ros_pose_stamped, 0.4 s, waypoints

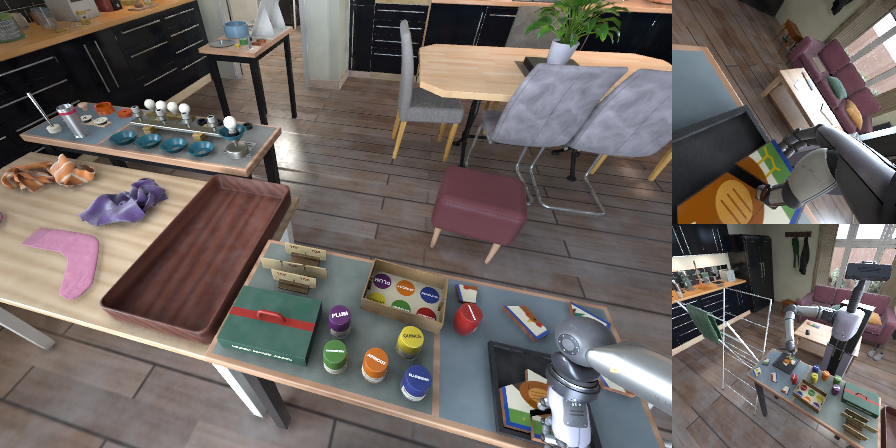R 378 -262 882, 13 4 -99, -93 -33 -14, 49, tips 13 8 105, 20 70 105, 5 70 105, -8 34 53. Base. Camera 124 31 1501, 64 29 -71, 41 -91 0
pose: {position: {x: 0.3783, y: -0.2619, z: 0.8816}, orientation: {x: -0.815, y: 0.575, z: -0.039, w: 0.055}}
gripper: {position: 0.0493}
thumb: {thumb_x: 0.0127, thumb_y: 0.0080, thumb_z: 0.1046}
index: {index_x: 0.0198, index_y: 0.0702, index_z: 0.1055}
middle: {middle_x: 0.0051, middle_y: 0.0696, middle_z: 0.1054}
ring: {ring_x: -0.0082, ring_y: 0.0342, ring_z: 0.0526}
base: {forward: 0.0000, left: 0.0000, turn_left: 0.000}

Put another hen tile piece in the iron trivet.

pose: {position: {x: 0.3878, y: -0.2605, z: 0.8830}, orientation: {x: -0.815, y: 0.576, z: -0.039, w: 0.055}}
gripper: {position: 0.0502}
thumb: {thumb_x: 0.0127, thumb_y: 0.0084, thumb_z: 0.1046}
index: {index_x: 0.0198, index_y: 0.0699, index_z: 0.1055}
middle: {middle_x: 0.0050, middle_y: 0.0699, middle_z: 0.1054}
ring: {ring_x: -0.0082, ring_y: 0.0337, ring_z: 0.0551}
base: {forward: 0.0000, left: -0.0003, turn_left: 0.000}
